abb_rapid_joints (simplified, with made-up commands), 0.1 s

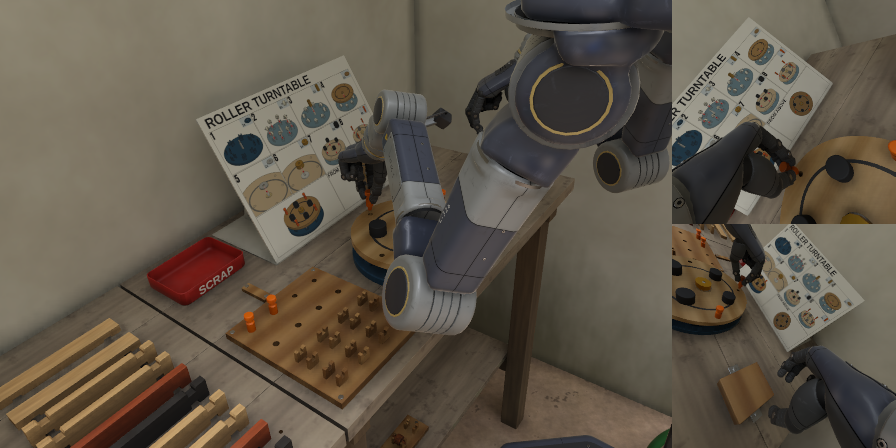R joints 35 17 -3 111 35 -106 -47, 419 -291 933, 0 0 -100, 84 54 0, 42, tips 15 18 124, 24 75 125, 6 75 125, -10 40 66, -22 39 60. L joints 20 28 -58 99 8 -75 20, 502 21 898, 9 3 -100, -92 39 -7, 4, tips 16 -34 125, 24 -52 126, 7 -55 126, -10 -42 58, -22 -42 52. Torso joints 614. Base. Camera -106 714 1413, 61 -59 -53, -74 -67 -9
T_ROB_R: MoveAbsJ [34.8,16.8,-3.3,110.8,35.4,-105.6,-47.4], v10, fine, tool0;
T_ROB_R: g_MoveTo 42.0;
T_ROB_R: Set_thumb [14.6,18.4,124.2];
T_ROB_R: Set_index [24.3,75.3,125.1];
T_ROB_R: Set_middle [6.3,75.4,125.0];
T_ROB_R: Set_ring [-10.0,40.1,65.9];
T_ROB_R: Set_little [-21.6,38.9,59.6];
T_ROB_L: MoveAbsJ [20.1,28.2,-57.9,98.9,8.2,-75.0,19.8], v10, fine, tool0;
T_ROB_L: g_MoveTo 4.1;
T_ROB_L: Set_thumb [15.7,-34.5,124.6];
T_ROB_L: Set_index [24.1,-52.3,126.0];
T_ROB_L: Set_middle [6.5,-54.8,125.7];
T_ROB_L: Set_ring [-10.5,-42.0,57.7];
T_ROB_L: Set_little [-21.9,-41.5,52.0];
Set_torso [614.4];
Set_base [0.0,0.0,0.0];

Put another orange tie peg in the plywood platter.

T_ROB_R: Set_thumb [14.0,18.2,124.2];
T_ROB_R: Set_index [24.0,74.7,125.1];
T_ROB_R: Set_middle [6.1,75.5,124.7];
T_ROB_R: Set_ring [-10.0,40.2,65.9];
T_ROB_R: Set_little [-21.4,38.9,59.6];
T_ROB_L: MoveAbsJ [20.2,27.8,-58.0,98.3,7.9,-74.2,19.7], v30, fine, tool0;
T_ROB_L: g_MoveTo 0.0;
T_ROB_L: Set_thumb [17.0,-42.3,122.6];
T_ROB_L: Set_index [23.3,-48.0,124.8];
T_ROB_L: Set_middle [6.2,-50.3,123.7];
T_ROB_L: Set_ring [-10.6,-42.2,57.6];
T_ROB_L: Set_little [-21.5,-41.5,51.8];
Set_base [0.1,0.0,0.0];
